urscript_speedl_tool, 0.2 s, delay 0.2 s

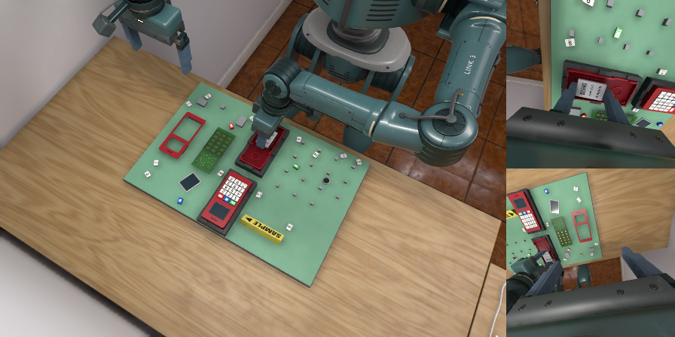R -176 576 529, 0 100 1, -87 -1 49, 110. L 42 785 474, -10 100 -1, -50 -6 -86, 49. Base. Camera 838, 1 90 44, 100 -1 0

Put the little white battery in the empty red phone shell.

speedl(in_tool([0.000, 0.000, 0.000, 0.00, 0.00, 0.00]), a=5) # right
rq_move(0) # right
speedl(in_tool([-0.001, 0.003, 0.016, 0.01, -0.02, -0.02]), a=5) # left
rq_move(147) # left
set_base([0.000, 0.000, 0.00])
